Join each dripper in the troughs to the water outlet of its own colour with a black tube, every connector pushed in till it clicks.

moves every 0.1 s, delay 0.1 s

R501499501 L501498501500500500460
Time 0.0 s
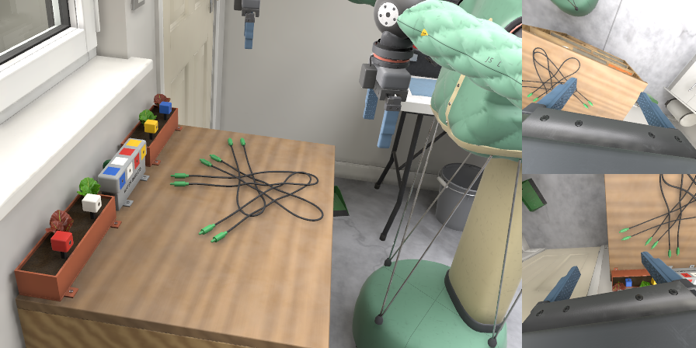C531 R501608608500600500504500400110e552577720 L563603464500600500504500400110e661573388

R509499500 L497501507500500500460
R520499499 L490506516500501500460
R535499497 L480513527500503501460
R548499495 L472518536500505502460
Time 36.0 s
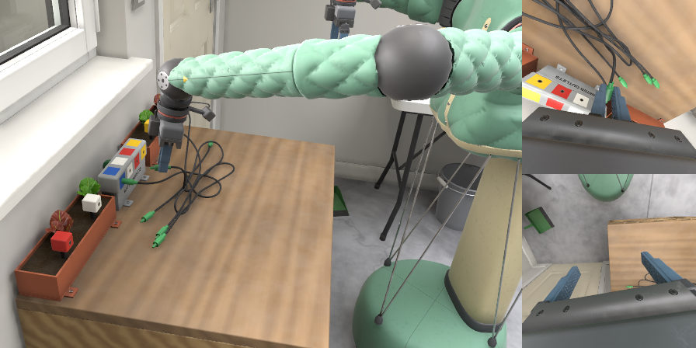C531 R563608599500600500504500400110e553575722 L457654505483598497516500401012e566560437

L484518513500518500500e481519521
L482515507500508500500
L483508503
L488503502
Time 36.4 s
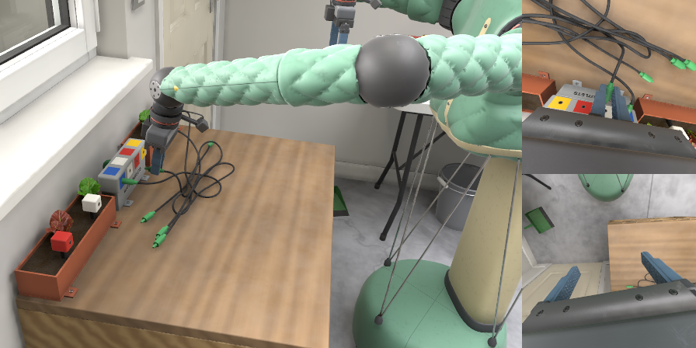C531 R562608599500600500504500400110e553575722 L450662511483599502486500401012e560565443

L494498501
hold
hold
hold
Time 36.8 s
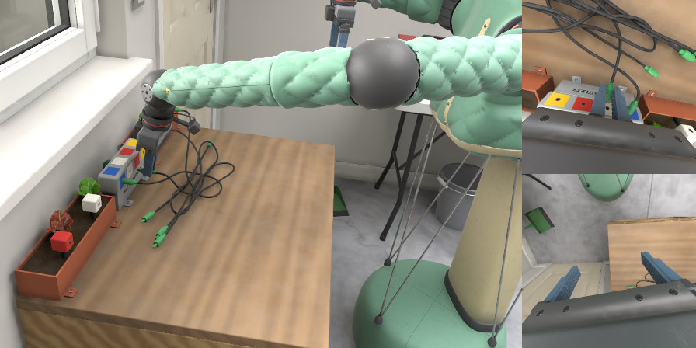C531 R563608599500600500504500400110e553574722 L447663512483599502486500401012e558567445

hold
L499499498
L498499496
L495499496
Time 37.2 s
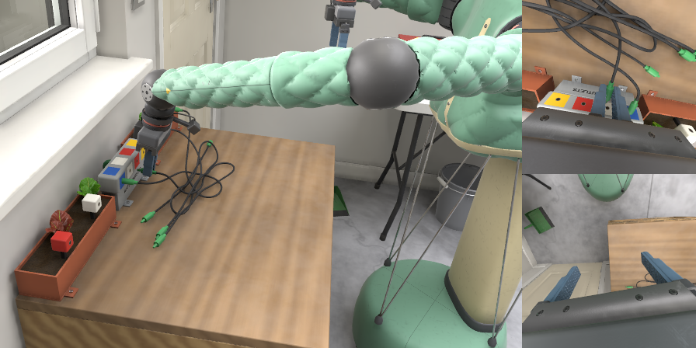C531 R563608599500600500504500400110e553575722 L447663511483599502486500401012e558567445

L492499499
L493499501
L494499501
L493498501
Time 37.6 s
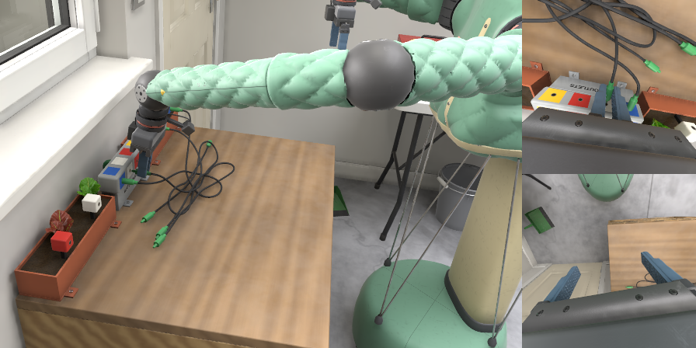C531 R563608599500600500504500400110e553575722 L443663511483599502486500401012e557568447

L492498502
L489499502
L487499502
L487499502e490506516
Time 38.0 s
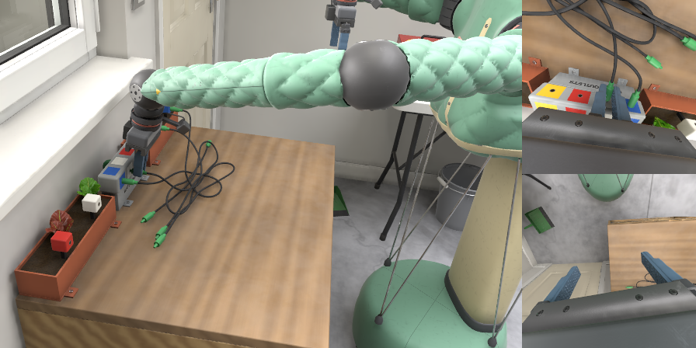C531 R563607599500600500504500400110e553575721 L441663511484599502486500401012e555570449

L489499501
L498499500
L503499499
hold
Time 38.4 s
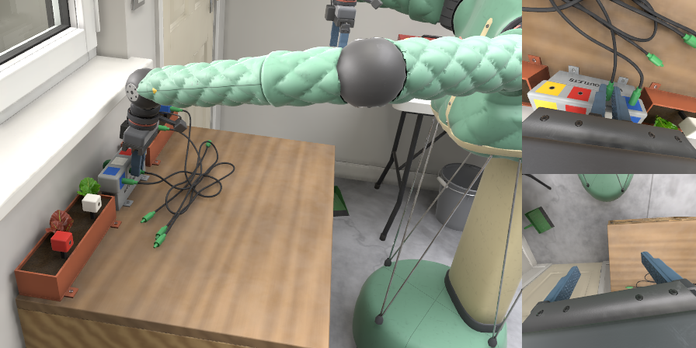C531 R563608599500600500504500400110e553575722 L440663511486599502486500401012e554570451

L503499500
hold
hold
L502499501500500501518
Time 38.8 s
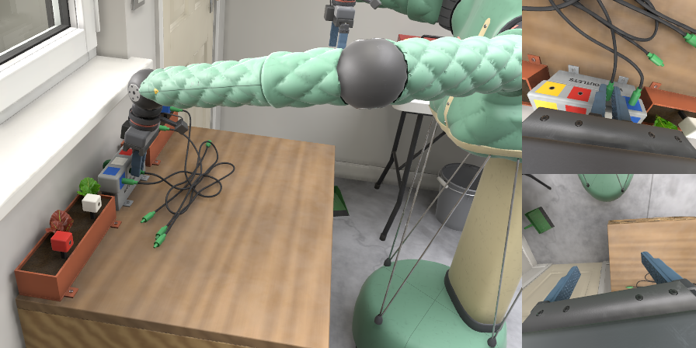C531 R562608599500600500504500400110e553575722 L440663511483599502486500401012e555569450

L501499501
hold
L501496500
L506487499
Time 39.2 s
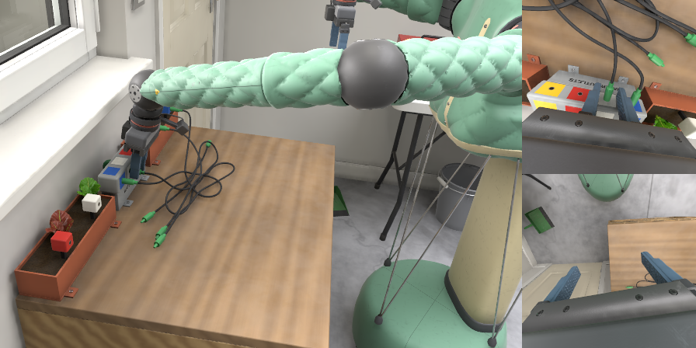C531 R563608599500600500504500400110e553575722 L440663511483598502486500401030e555569449

L510476498500498500500
L515467495500490500500e505486495
L518464491500480500500e506480495
L517469484500472500500e506483495
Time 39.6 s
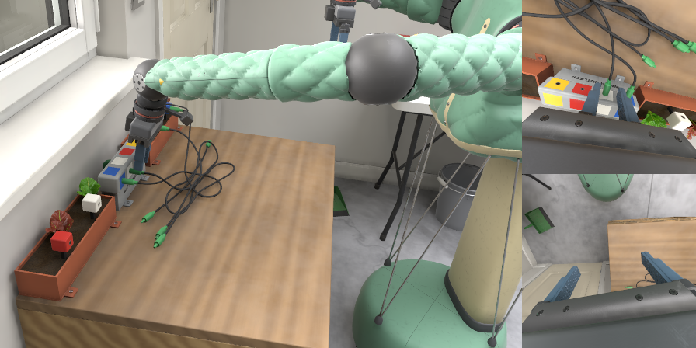C531 R563608599500600500504500400110e553574722 L444655510482598501493500400030e558564446

L515479479500468500500e506489495
L512495473500466500500e503497497
L508510472500466500500e498505501
L505520475500466499500e494511505
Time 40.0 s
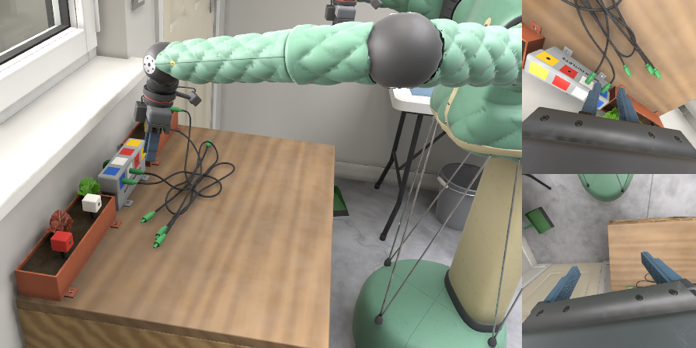C531 R563608599500600500504500400110e553575722 L450647501483598493537500407030e563556441

L505526480500465500500e491514508
L504530487500466500500e488517512
L503530491500469500500e485520515
L503529496500479500500e487518514
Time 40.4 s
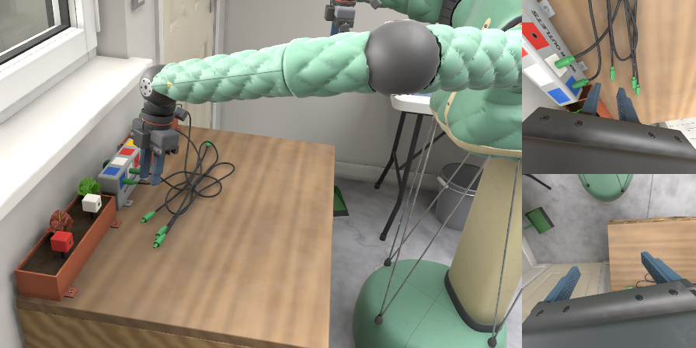C531 R562608599500600500504500400110e553575722 L451656493488598487573500432030e562559441

L502525499500489500500
L502513499
L502504500
hold
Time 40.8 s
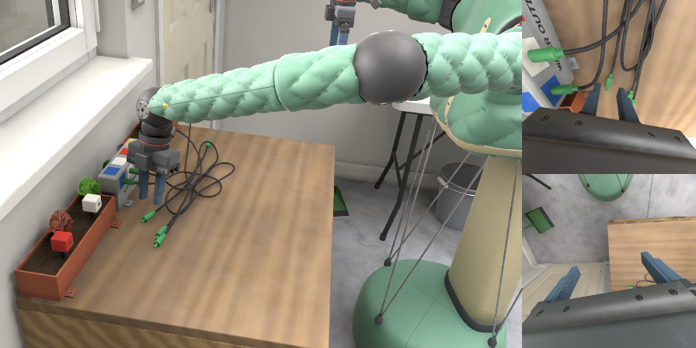C531 R563608599500600500504500400110e553574722 L452669490493599485589500454030e560564443

hold
L500507500500500501490
L499516499
L500521498
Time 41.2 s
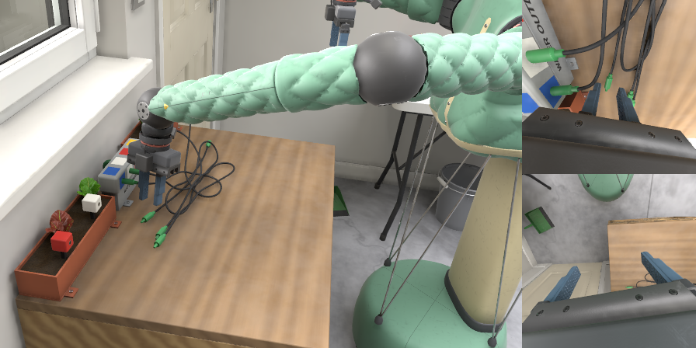C531 R563608599500600500504500400110e553574722 L452670490492599485589500454030e560565443

L499518497
L500513498499500500500
L501507499
L501502501
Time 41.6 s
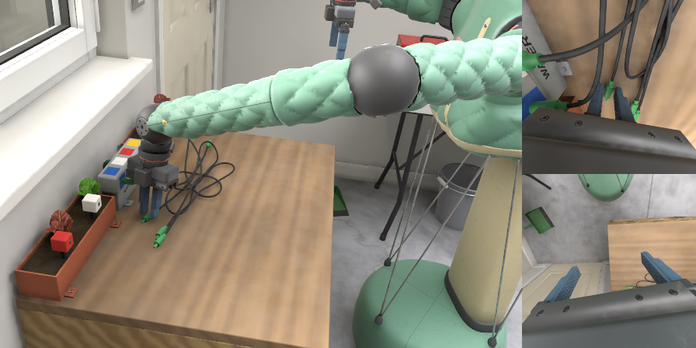C531 R562608599500600500504500400110e553574722 L451678489492598485589500454020e559570444

hold
L501498501
L501498500500500500480
hold
hold
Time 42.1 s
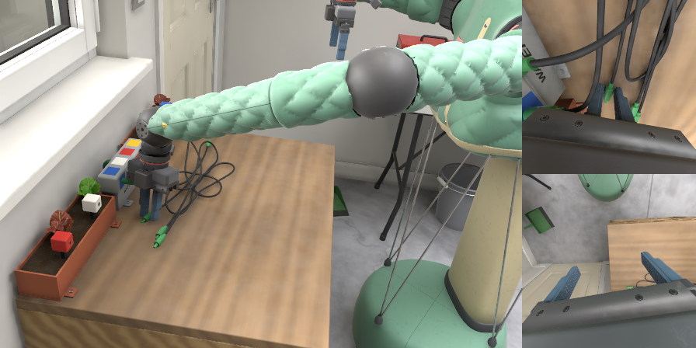C531 R563608599500600500504500400110e553574722 L451679489492598484589500454020e558571445

hold
hold
hold
L503486500e497497505
L505474498500503500500e500490501
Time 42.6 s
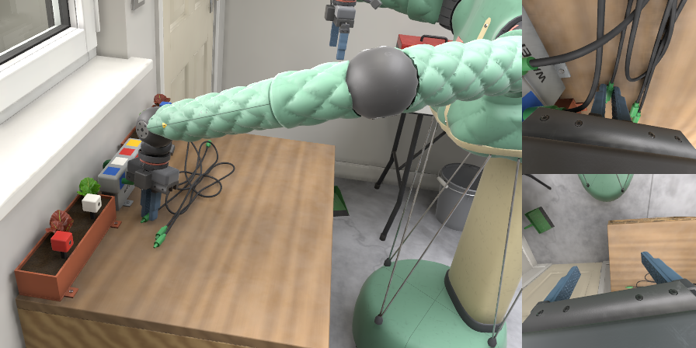C531 R563608599500600500504500400110e553574722 L451679489492598484589500454012e558571445

L506465495500514500500
L506465491500526500500
L504467486500532500500
L503471481500534500500e513496485
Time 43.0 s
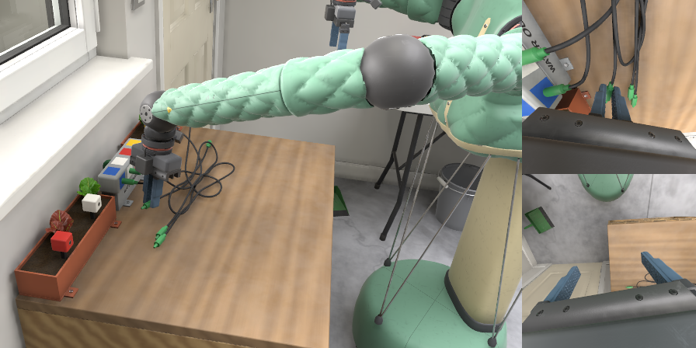C531 R563608599500600500504500400110e553574722 L452669488490598486581500442012e563564439

L502476477500535500500e513500485
L501481475500535500500e512504486
L499485471500536499500e512508487
L497488471500535500500e507510491
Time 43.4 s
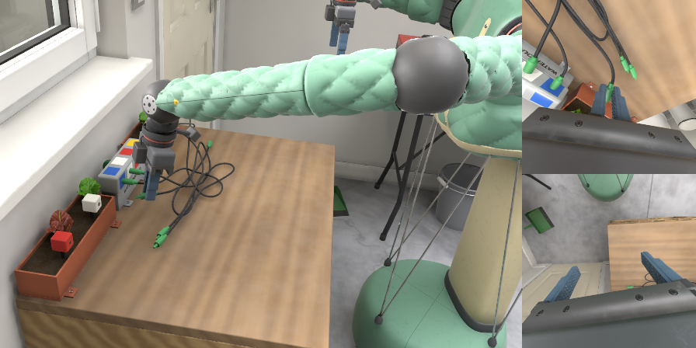C531 R563608599500600500504500400110e553575722 L453657478483598494537500407012e572562430

L491495478500532500500
L484501486499526500500
L480506496499516500500
L480507501
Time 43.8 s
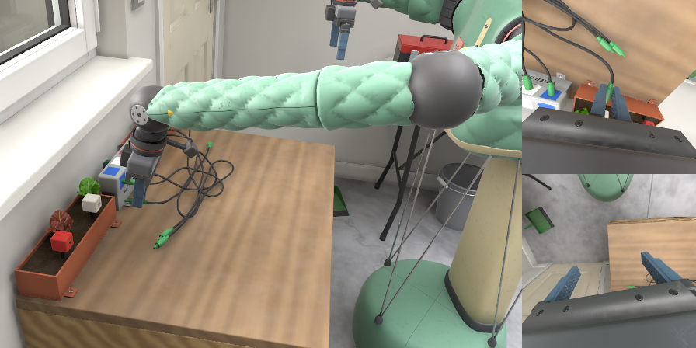C531 R563608599500600500504500400110e553575722 L449656468483598502492500400012e574565426

L483503503
L488500503
L495497501
hold
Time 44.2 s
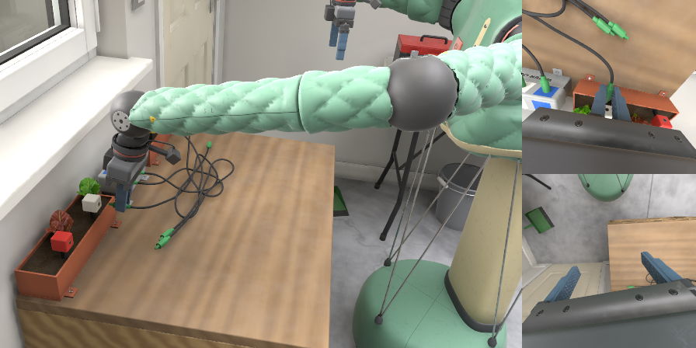C531 R562608599500600500504500400110e553575722 L442658468483599502487500401012e569569432

L501498501500501500500
hold
hold
hold
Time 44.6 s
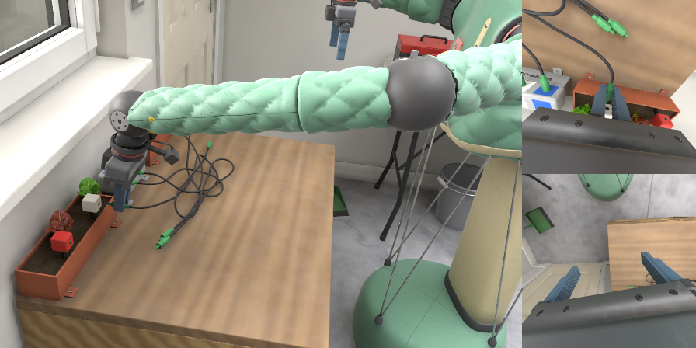C531 R563608599500600500504500400110e553575722 L441658468483599503486500401012e569569432

hold
L500497498
L498497495
L495497497e488505513
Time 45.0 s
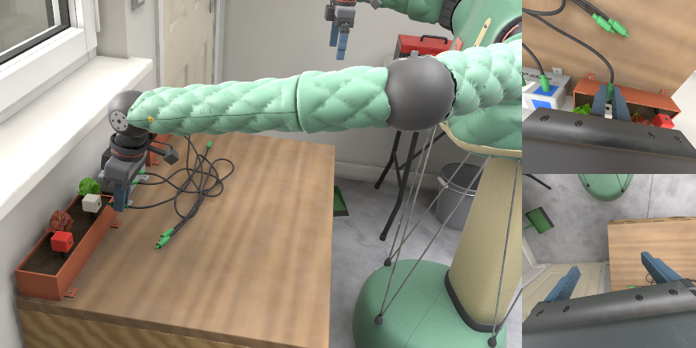C531 R563608599500600500504500400110e553575722 L440658468483599503486500401012e569569432

L493498500
L493497502
L495498501
L494497501
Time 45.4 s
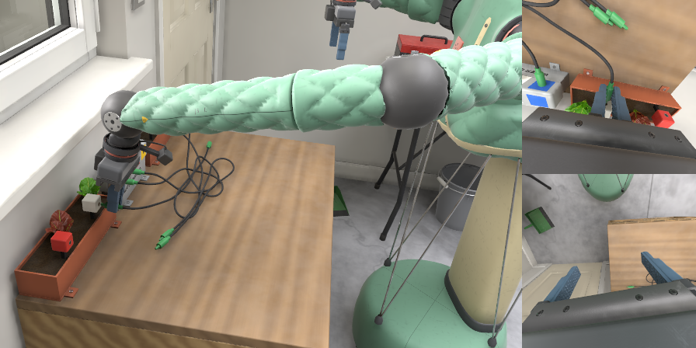C531 R563608599500600500504500400110e553574722 L438658467483599503486500401012e566569434

L492498502
L489498502
L486498503
L487498502
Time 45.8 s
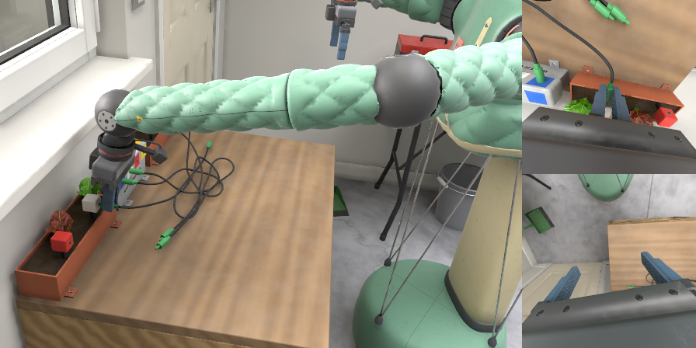C531 R563607599500600500504500400110e553574722 L435658467485599503486501401012e564571437

hold
L494499500
L501499500
L503498500
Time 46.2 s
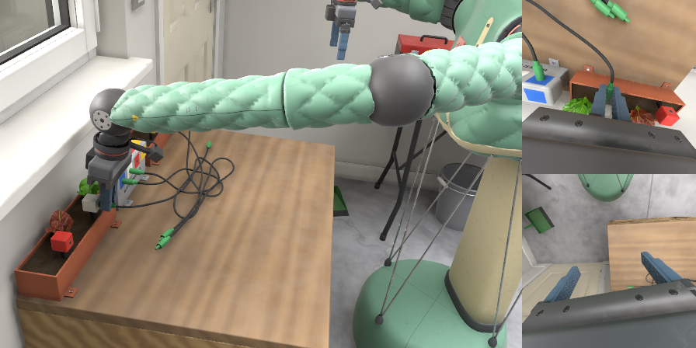C531 R563608599500600500504500400110e553575722 L434658467486599503486501401012e563572439

hold
hold
L495498503e489504515
L489498503
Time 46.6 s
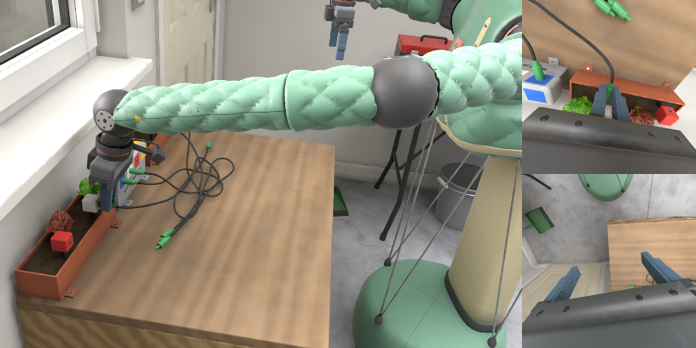C531 R562608599500600500504500400110e553575722 L434658467483599502486500401012e564571437

L488498503
L490498502
L497498500
L503498499
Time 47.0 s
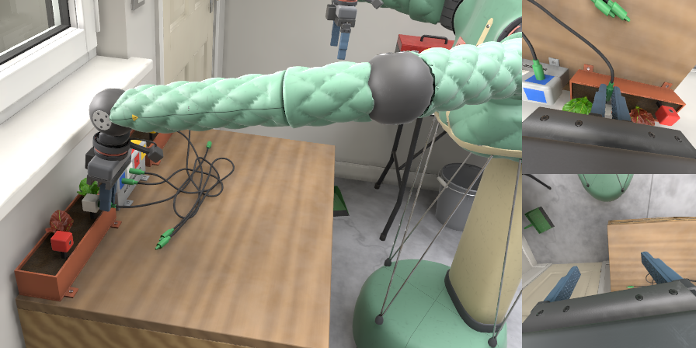C531 R563607599500600500504500400110e553575721 L434658467486599503486501401012e562571440

L504498500
L503498501
hold
hold
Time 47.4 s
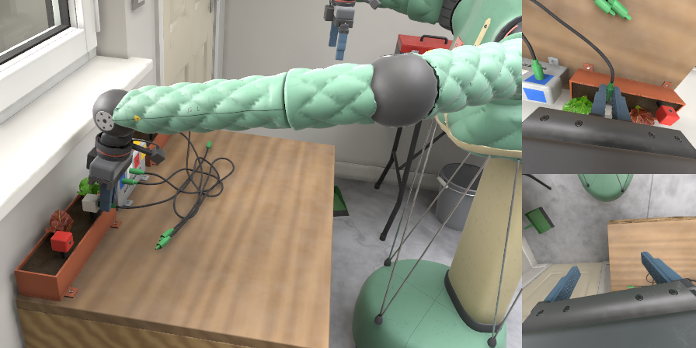C531 R562608599500600500504500400110e553575722 L434658467483599502486500401012e564570437

L501498502500500500518
hold
L501498501
L502496501
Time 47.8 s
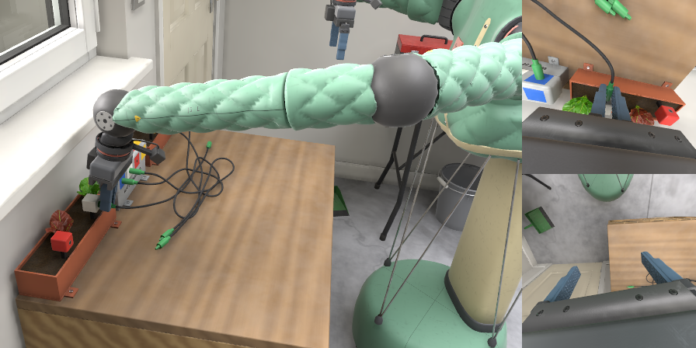C531 R563608599500600500504500400110e553575722 L434658467483599502487500401014e564570437

L507487500
L514478499500499501500
L523473499500490501500
L529474500500480500500e511483490
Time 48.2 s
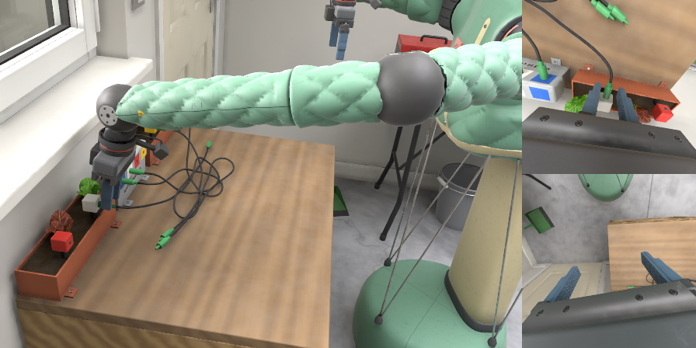C531 R562608599500600500504500400110e553575722 L437654467483598502487500401030e567568434

L531483500500472499500e510482493
L531495501500468499500
L529507503500467500500
L528514503500466500500
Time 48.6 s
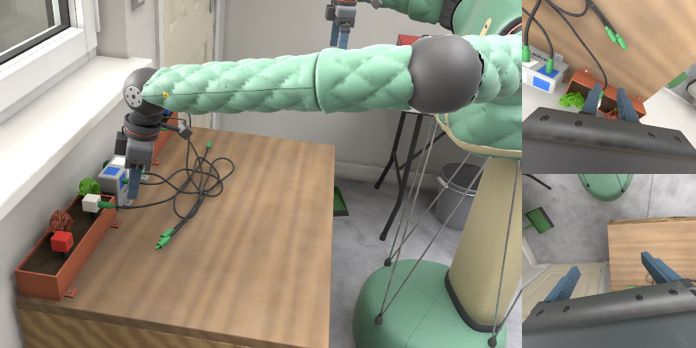C531 R563608599500600500504500400110e553575722 L449648467483598496524500403030e575559427

L526519503500466499500e496503503
L523522503500466499500e493504506
L518524503500467500500e490508508
L514527503500470500500e487513510
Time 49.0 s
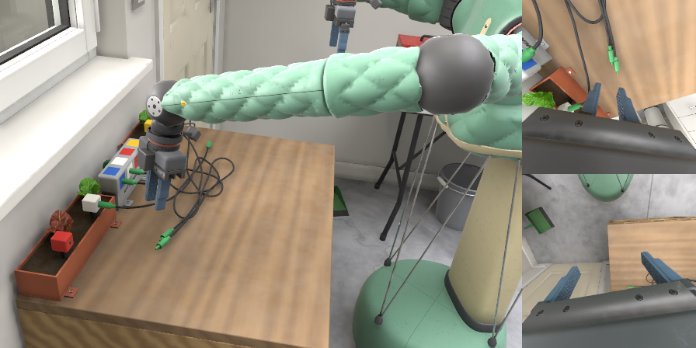C531 R563608599500600500504500400110e553575722 L459655467487598489563500423030e577559425

L510526502500478500500
L506524501500489500500e489520507
L503513500500496500500e492517505
hold
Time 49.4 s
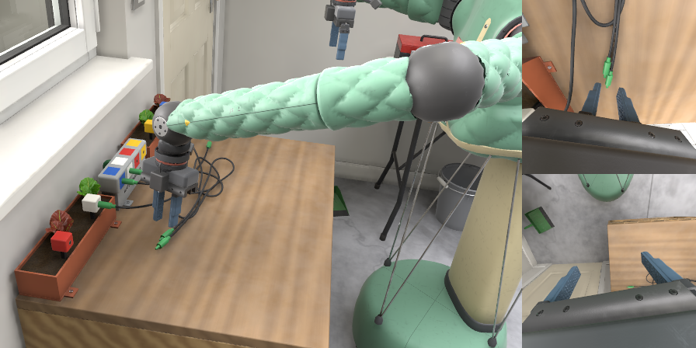C531 R562608599500600500504500400110e553575722 L464667468492599485588500452030e575563426

L501497501
hold
hold
hold
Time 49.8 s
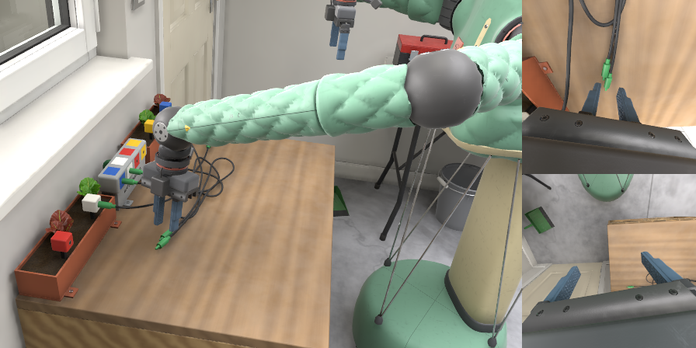C531 R563608599500600500504500400110e553575722 L464669468492599485588500453030e575564426

L498505496500500500494
L496512492500500500487
L496516490
L496516491
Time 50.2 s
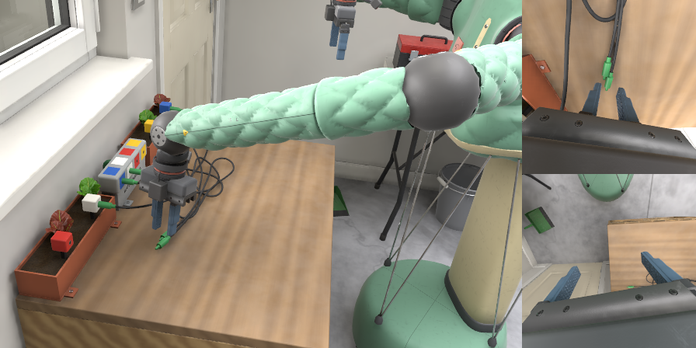C531 R563608599500600500504500400110e553575722 L463672466492599485588500453019e574566426

L498514495
L501511500
L503505504
L504500507
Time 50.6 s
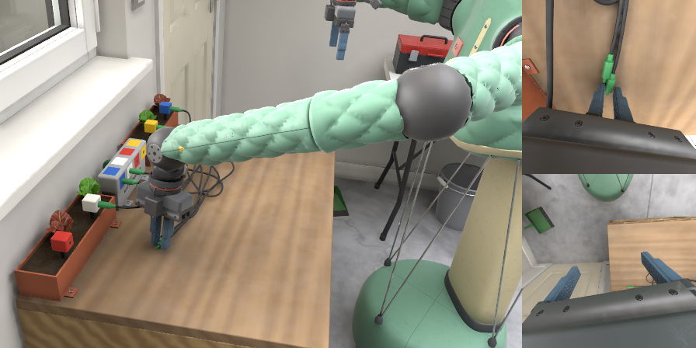C531 R563608599500600500504500400110e553575722 L462679464492599485588500453017e573570427

L505498508
L505498508e492501508
hold
hold
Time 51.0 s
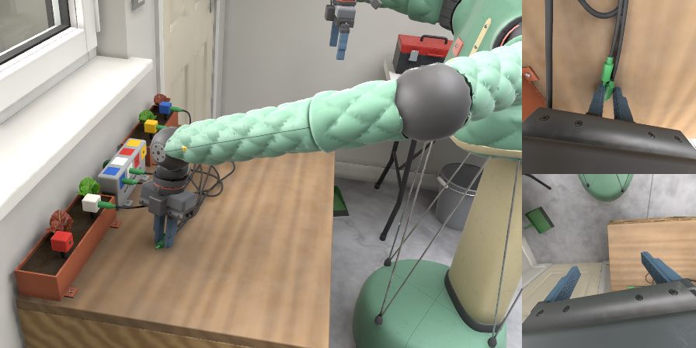C531 R563608599500600500504500400110e553575722 L463679466492599485588500453017e573570427

L501498501
L501498501500500500483
hold
hold
